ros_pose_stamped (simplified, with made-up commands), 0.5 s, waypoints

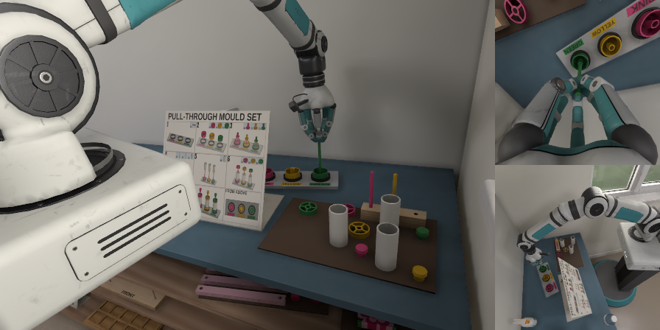R 740 106 150, 0 -6 -100, 82 57 -3, 3, tips 0 -9 147, 10 -3 147, 6 9 148, -5 8 147, -7 -3 150. Base. Camera -2 -375 495, 61 67 -42, 68 -72 -13
pose: {position: {x: 0.7395, y: 0.1060, z: 0.1503}, orientation: {x: 0.466, y: 0.885, z: -0.026, w: 0.015}}
gripper: {position: 0.0034}
thumb: {thumb_x: 0.0000, thumb_y: -0.0085, thumb_z: 0.1474}
index: {index_x: 0.0096, index_y: -0.0028, index_z: 0.1474}
middle: {middle_x: 0.0064, middle_y: 0.0086, middle_z: 0.1475}
ring: {ring_x: -0.0054, ring_y: 0.0083, ring_z: 0.1472}
little: {little_x: -0.0074, little_y: -0.0027, little_z: 0.1498}
base: {forward: 0.0000, left: 0.0000, turn_left: 0.000}

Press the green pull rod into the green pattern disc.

pose: {position: {x: 0.7364, y: 0.1058, z: 0.1211}, orientation: {x: 0.466, y: 0.885, z: -0.026, w: 0.015}}
gripper: {position: 0.0000}
thumb: {thumb_x: 0.0010, thumb_y: 0.0041, thumb_z: 0.1398}
index: {index_x: -0.0070, index_y: 0.0016, index_z: 0.1368}
middle: {middle_x: -0.0022, middle_y: -0.0060, middle_z: 0.1368}
ring: {ring_x: 0.0031, ring_y: -0.0048, ring_z: 0.1371}
little: {little_x: 0.0137, little_y: 0.0003, little_z: 0.1367}
